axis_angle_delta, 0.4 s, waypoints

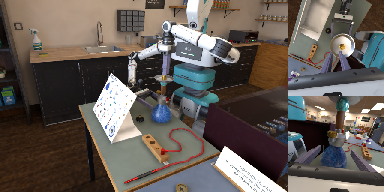R 353 -49 105, -8 99 -15, 100 8 0, 128. L 374 16 346, 0 1 -100, -94 -35 0, 28. Base. Camera 1220 720 687, -63 -66 -42, -73 68 3

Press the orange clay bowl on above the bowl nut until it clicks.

right position: 0.4 -9.9 2.0; rotation: -0.44 -0.67 0.60 12.8; gripper: 8.8
left position: 5.4 7.3 -1.0; rotation: -0.01 0.01 1.00 17.4
base: 0.0 0.0 0.0
